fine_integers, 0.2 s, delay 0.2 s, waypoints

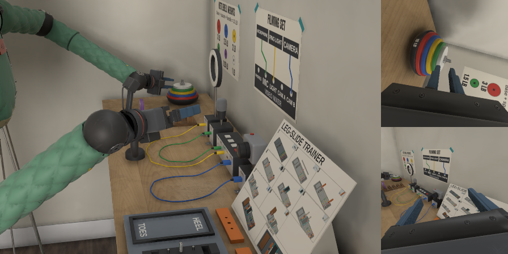R 562 -586 373, 83 56 -7, 55 -77 31, 110. L 844 630 112, 85 47 -25, 22 12 97, 22. Base. Camera 292 -1665 738, 26 91 -34, 96 -28 -1
56177,-58605,37266,-19498,-9608,-20028,11000,84382,63042,11170,10592,17956,13926,2189,0,0,0

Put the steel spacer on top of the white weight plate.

56260,-58600,37244,-19489,-9600,-20026,11000,76496,52333,19510,11057,20737,9146,7336,2,-1,-8
